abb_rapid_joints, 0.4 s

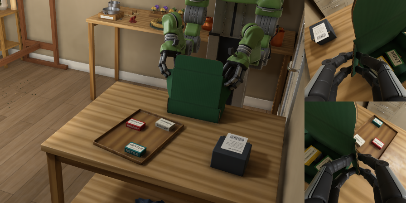R joints -1 20 65 52 55 -123 104, 695 -130 175, 60 23 -76, 53 -83 17, 0, tips 18 -6 145, 18 7 146, -18 9 146, -18 -4 146. L joints -2 16 73 47 51 -119 105, 690 127 175, 61 -20 -76, -49 -86 -16, 0, tips 18 6 146, 18 -7 146, -18 -7 146, -18 5 145. Torso joints 555. Base. Camera 2108 322 808, -83 -31 -46, -37 93 5
T_ROB_R: MoveAbsJ [-1.2,20.4,65.4,51.9,55.2,-122.6,104.1], vmax, fine, tool0;
T_ROB_R: g_MoveTo 0.0;
T_ROB_R: Set_thumb [18.3,-5.9,145.3];
T_ROB_R: Set_index [18.4,7.0,145.7];
T_ROB_R: Set_middle [-18.4,8.5,146.2];
T_ROB_R: Set_ring [-18.4,-4.3,146.0];
T_ROB_L: MoveAbsJ [-2.5,16.4,72.9,46.9,50.8,-119.4,105.0], vmax, fine, tool0;
T_ROB_L: g_MoveTo 0.0;
T_ROB_L: Set_thumb [18.3,5.8,146.0];
T_ROB_L: Set_index [18.4,-7.0,145.8];
T_ROB_L: Set_middle [-18.4,-7.3,145.7];
T_ROB_L: Set_ring [-18.4,5.5,145.2];
Set_torso [554.9];
Set_base [0.0,0.0,0.0];

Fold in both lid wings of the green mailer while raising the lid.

T_ROB_R: MoveAbsJ [-5.4,13.0,69.5,56.6,45.4,-118.6,120.8], vmax, fine, tool0;
T_ROB_R: Set_thumb [18.4,13.5,134.4];
T_ROB_R: Set_index [18.4,-21.5,128.6];
T_ROB_R: Set_middle [-18.4,-23.1,126.8];
T_ROB_R: Set_ring [-18.4,25.5,127.1];
T_ROB_L: MoveAbsJ [-7.0,9.1,76.8,51.4,40.6,-115.6,121.6], vmax, fine, tool0;
T_ROB_L: Set_thumb [18.4,-14.4,134.4];
T_ROB_L: Set_index [18.4,22.1,127.7];
T_ROB_L: Set_middle [-18.4,21.9,127.6];
T_ROB_L: Set_ring [-18.4,-21.2,128.1];
Set_base [0.0,-0.1,0.0];
